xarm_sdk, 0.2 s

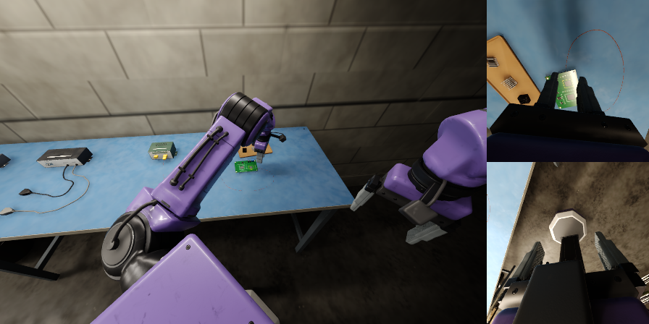R 420 -64 326, 0 0 -100, 0 -100 0, 94. L 601 377 85, 0 0 -100, -92 -40 0, 34. Base. Camera 111 53 654, 52 46 -72, 67 -74 0
right.set_servo_cartesian([420.4, -64.2, 325.7, -179.9, 0.0, -0.1])
right.set_gripper_position(850)
left.set_servo_cartesian([601.2, 377.3, 85.4, -180.0, 0.1, -66.7])
left.set_gripper_position(312)
base.move(0.0, 0.0, 0.0)

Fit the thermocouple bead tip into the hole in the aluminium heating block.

right.set_servo_cartesian([419.9, -63.6, 325.9, -179.9, 0.0, -0.1])
left.set_servo_cartesian([608.0, 368.9, 84.5, -180.0, 0.1, -65.4])
base.move(0.1, 0.0, 0.0)
